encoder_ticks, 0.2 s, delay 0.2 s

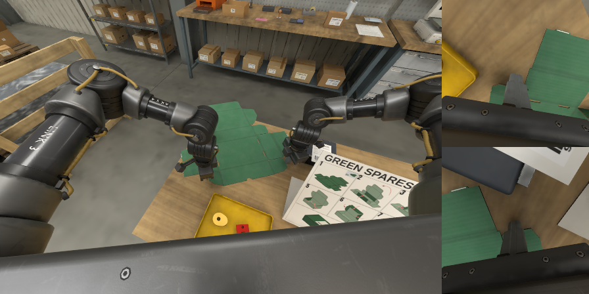R joints 90 45 -122 109 -62 -11 53, 448 -345 12, 1 -4 -100, -99 -14 0, 0. L joints 90 0 -112 109 -71 -6 116, 394 34 51, 0 4 -100, 99 15 0, 0. Torso joints 790. Base. Head -5 55. Camera 120 -5 635, 57 -5 -82, -9 -100 0
3069,2563,663,3287,1347,1917,2653,0,3070,2049,773,3283,1237,1979,3367,0,790,0,0,2048,1990,2674

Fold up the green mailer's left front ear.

3064,2564,655,3279,1372,1925,2637,0,3112,2004,778,3249,1273,2025,3375,0,794,0,0,2048,1991,2674
